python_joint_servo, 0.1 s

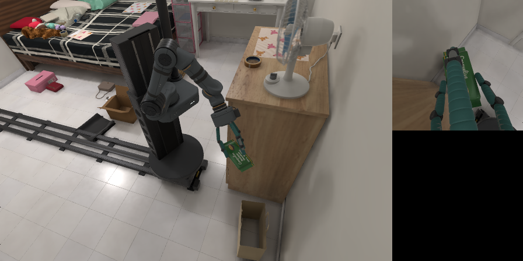R joints 55 -92 18 125 -91 39 81, 581 -9 836, 67 -19 -72, 12 -93 35, 89. Torso joints 574. Base. Camera 910 -489 1632, -52 41 -75, 69 72 -9
arm.servo_j([0.960, -1.605, 0.316, 2.181, -1.580, 0.688, 1.417])
arm.gripper.move(0.089)
torso.move(0.574)
base.move(0.000, 0.000, 0.000)

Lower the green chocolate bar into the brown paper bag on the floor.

arm.servo_j([0.953, -1.598, 0.302, 2.181, -1.561, 0.691, 1.392])
arm.gripper.move(0.075)
torso.move(0.547)
